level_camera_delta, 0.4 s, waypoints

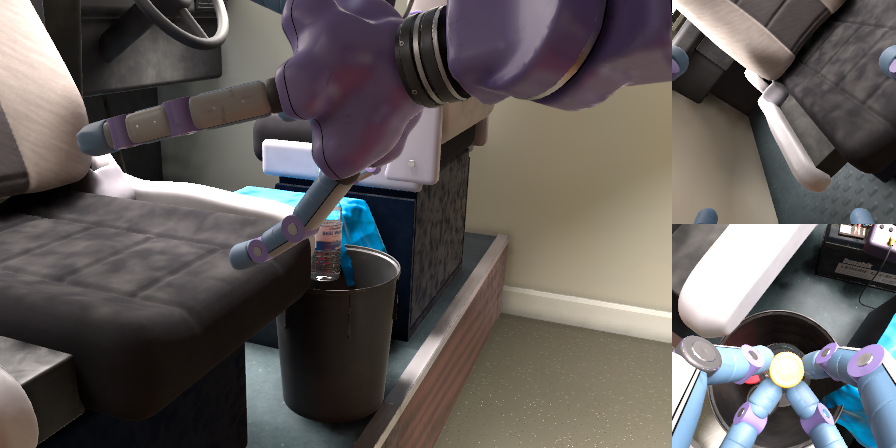R -1 272 1175, -52 84 -12, 42 38 82, 22, tips 0 -25 179, 24 8 178, 0 16 175, -15 -2 174. L -95 83 535, -82 29 49, 52 2 85, 195, tips 0 110 179, 110 0 179, 0 -110 179, -110 0 179. Camera 713, 0 30 95, 100 -1 0

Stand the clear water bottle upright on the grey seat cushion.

R494343467498482503485t501513493i486489493m501497498r501499500 L500500500
